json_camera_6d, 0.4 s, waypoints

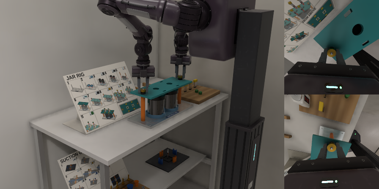R 220 -107 1799, 0 94 33, 93 12 -35, 29. L 5 -24 1562, 0 94 33, 100 -2 7, 27. Base. Camera 653, 0 -94 -33
{"right": {"position": [0.220, -0.107, 1.799], "rotation": [0.372, -0.307, 0.876, 0.928, 0.121, -0.352], "gripper": 0.029}, "left": {"position": [0.005, -0.024, 1.562], "rotation": [-0.070, -0.330, 0.941, 0.998, -0.024, 0.066], "gripper": 0.027}, "base": [0.000, 0.000, 0.000]}

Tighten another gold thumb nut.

{"right": {"position": [0.220, -0.107, 1.799], "rotation": [0.539, -0.277, 0.795, 0.842, 0.175, -0.510], "gripper": 0.012}, "left": {"position": [0.005, -0.024, 1.562], "rotation": [0.122, -0.330, 0.936, 0.993, 0.039, -0.115], "gripper": 0.012}, "base": [0.000, 0.000, 0.000]}
